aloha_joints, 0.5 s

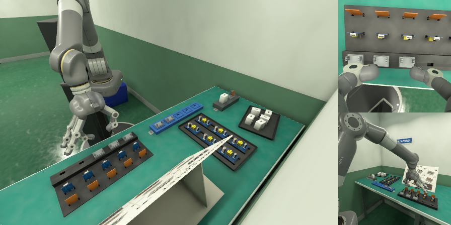R joints 68 19 -7 101 -3 55 42, 258 -554 127, 17 -19 -97, -74 -67 0, 47, tips 0 -36 158, 30 122 159, 0 34 160, -30 124 157. Torso joints 618. Base. Camera 530 -987 564, 0 80 -61, 100 0 0
[1.183, 0.338, -0.116, 1.757, -0.053, 0.968, 0.738, 0.31, 0.000, -0.036, 0.158, 0.030, 0.122, 0.159, 0.000, 0.034, 0.160, -0.030, 0.124, 0.157, 0.618, 0.000, 0.000, 0.000]

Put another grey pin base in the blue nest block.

[1.257, 0.438, -0.104, 1.768, 0.030, 0.855, 0.655, 0.31, 0.000, -0.037, 0.158, 0.030, 0.125, 0.156, 0.000, 0.034, 0.160, -0.030, 0.124, 0.158, 0.618, 0.000, 0.000, 0.000]
